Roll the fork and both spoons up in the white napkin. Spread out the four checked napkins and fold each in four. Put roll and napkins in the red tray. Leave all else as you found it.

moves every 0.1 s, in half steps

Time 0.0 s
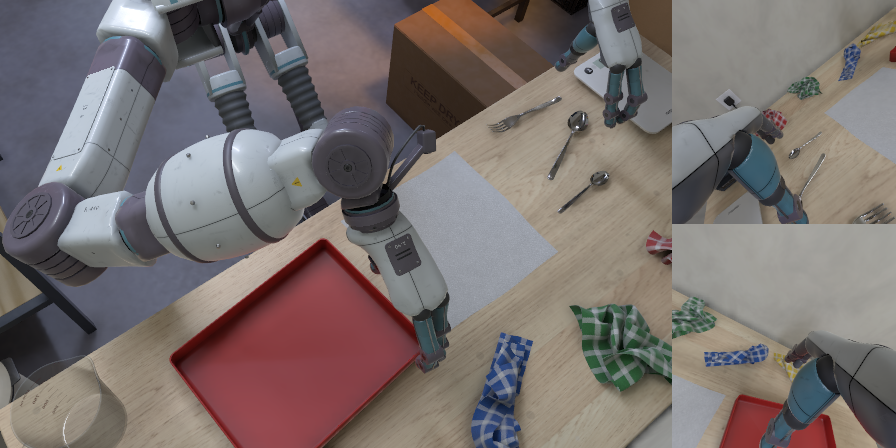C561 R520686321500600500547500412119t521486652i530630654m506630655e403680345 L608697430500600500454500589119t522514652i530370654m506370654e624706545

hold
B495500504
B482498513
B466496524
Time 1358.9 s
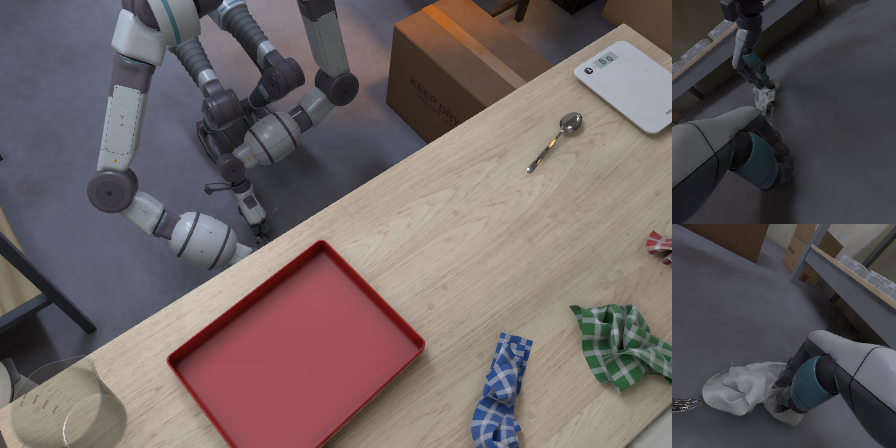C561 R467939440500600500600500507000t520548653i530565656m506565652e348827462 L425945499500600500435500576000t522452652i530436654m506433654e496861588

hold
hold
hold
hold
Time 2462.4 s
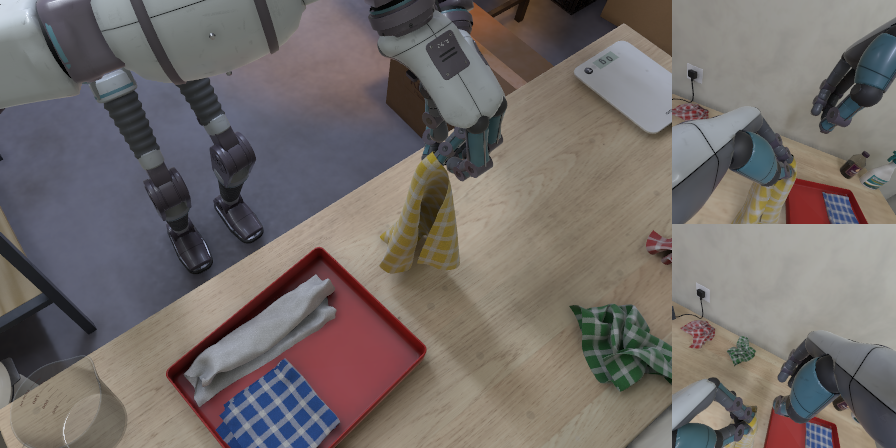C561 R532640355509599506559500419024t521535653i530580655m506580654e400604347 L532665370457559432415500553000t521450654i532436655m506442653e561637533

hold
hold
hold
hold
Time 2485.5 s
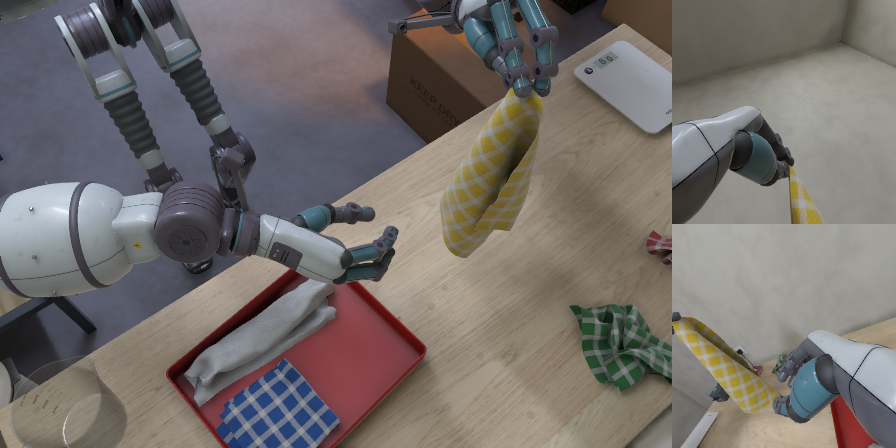C561 R511681348574540554559500419024t521536653i530580655m506580654e341670336 L551627366526520406489598518000t519449653i532438655m506441654e561631533

hold
hold
hold
hold
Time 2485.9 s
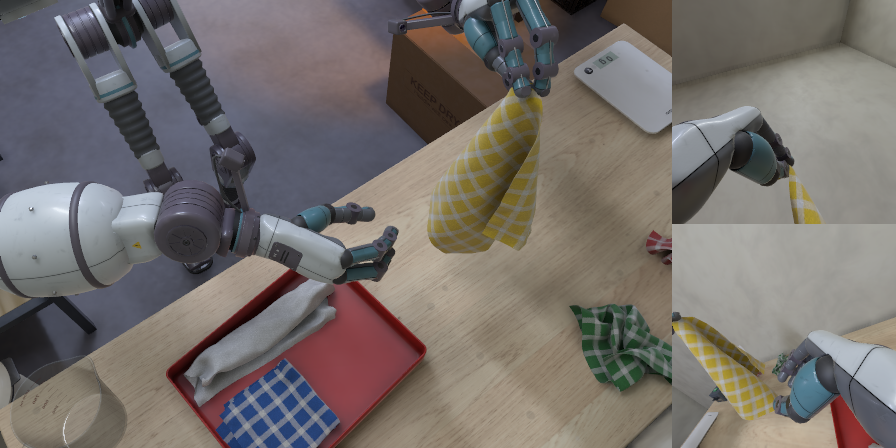C561 R511681348574540554559500419024t521536653i530580655m506580654e341670336 L551627366526520406489598518000t519449653i532438655m506441654e561631533

hold
hold
hold
hold
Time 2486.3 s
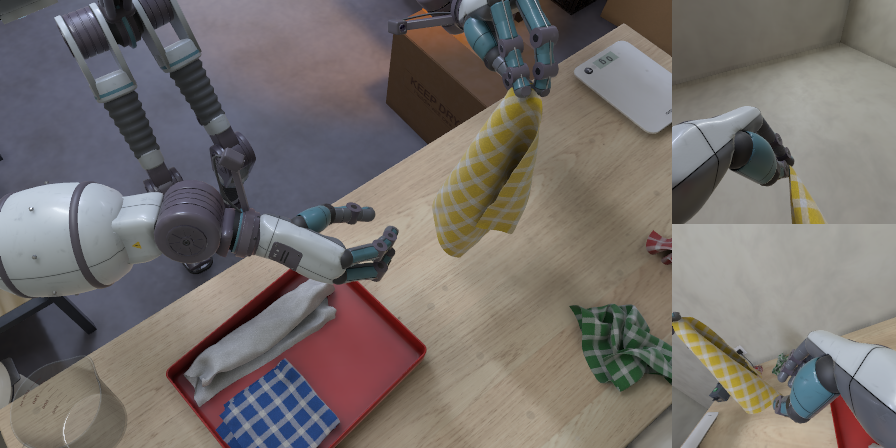C561 R511681348574540554559500419024t521536653i530580655m506580654e341670336 L551627366526520406489598518000t519449653i532438655m506441654e561631533

hold
hold
hold
hold
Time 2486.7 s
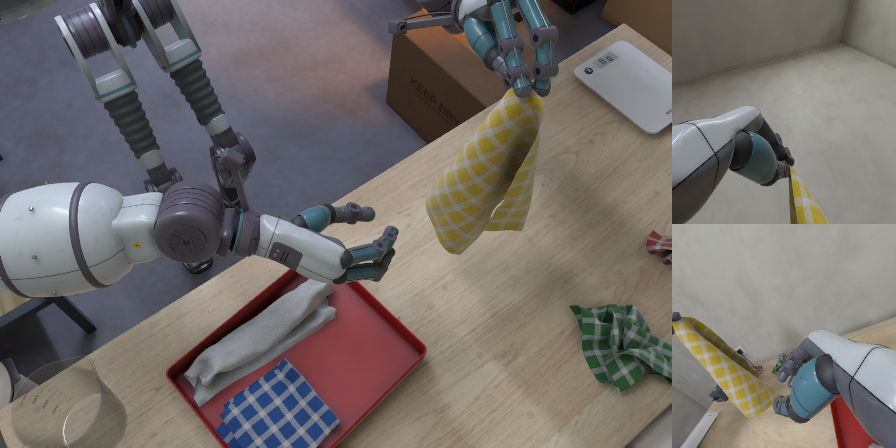C561 R511681348574540554559500419024t521536653i530580655m506580654e341670336 L551627366526520406489598518000t519449653i532438655m506441654e561631533

hold
hold
hold
hold
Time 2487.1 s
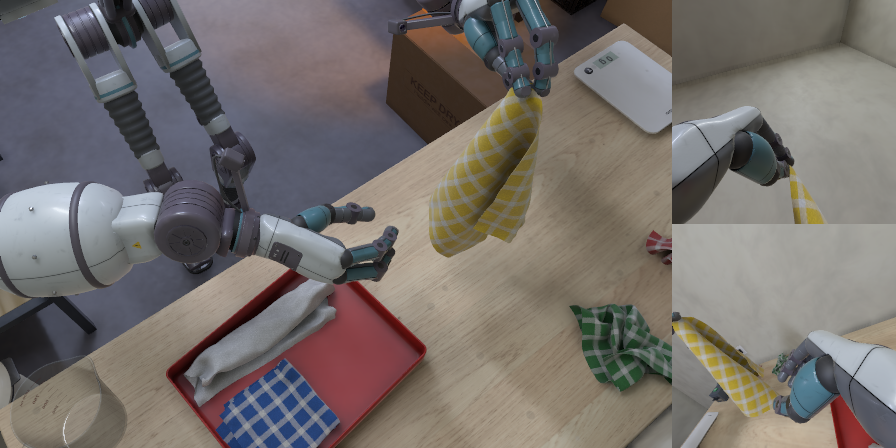C561 R511681348574540554559500419024t521536653i530580655m506580654e341670336 L551627366526520406489598518000t519449653i532438655m506441654e561631533

hold
hold
hold
hold
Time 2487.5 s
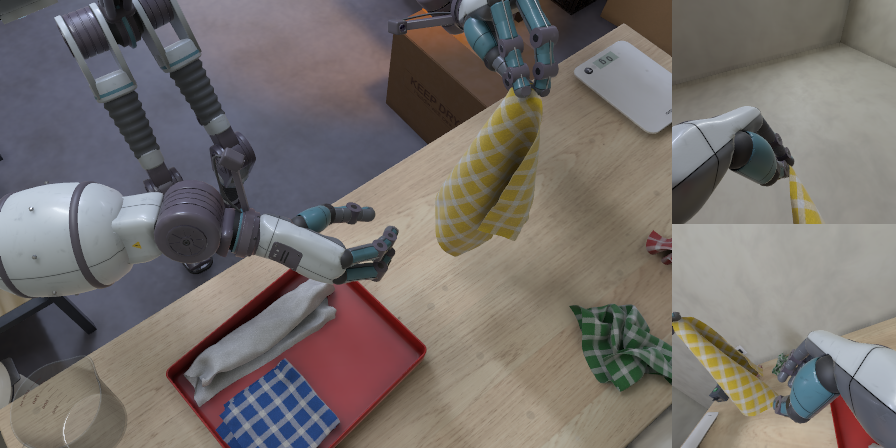C561 R511681348574540554559500419024t521536653i530580655m506580654e341670336 L551627366526520406489598518000t519449653i532438655m506441654e561631533

hold
hold
hold
hold
